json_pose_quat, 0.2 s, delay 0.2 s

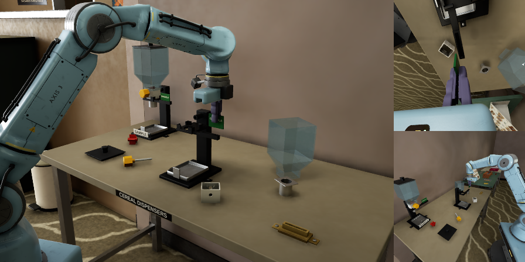R 478 -373 940, -1 0 -100, 92 -40 -1, 2. Base. Camera -435 -568 1202, 92 25 -31, 27 -96 0
{"arm": {"position": [0.478, -0.373, 0.940], "rotation": [0.002, -0.837, -0.548, 0.003], "gripper": 0.002}, "base": [0.000, 0.000, 0.000]}

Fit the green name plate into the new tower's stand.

{"arm": {"position": [0.495, -0.353, 0.923], "rotation": [0.002, -0.837, -0.548, 0.001], "gripper": 0.000}}
